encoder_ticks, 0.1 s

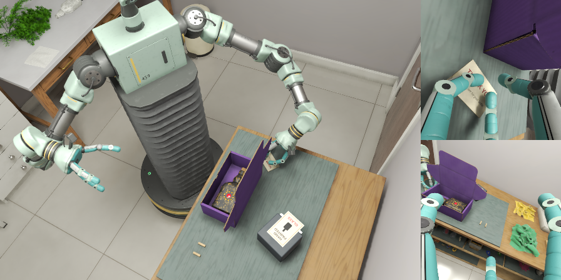R joints 14 53 32 130 -115 96 -115, 431 -329 415, 71 60 -37, 59 -79 -15, 142, tips 0 -82 147, 71 41 147, -71 41 147. L joints 54 46 -72 62 -81 85 -125, 508 244 48, -9 -74 -67, -9 -66 74, 25, tips 0 21 147, 18 -10 146, -18 -10 147. Torso joints 436. Base. Camera 1070 -226 1314, -51 21 -83, 52 85 -10
2211,2653,2418,3525,738,3142,738,142,0,-82,147,71,41,147,-71,41,147,2665,2569,1224,2750,1126,3012,631,25,0,21,147,18,-10,146,-18,-10,147,436,0,0,2048

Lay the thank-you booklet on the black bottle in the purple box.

2211,2653,2418,3525,738,3142,738,142,0,-82,147,71,41,147,-71,41,147,2663,2563,1216,2796,1103,2972,694,26,0,21,147,18,-10,147,-18,-10,147,436,0,0,2048
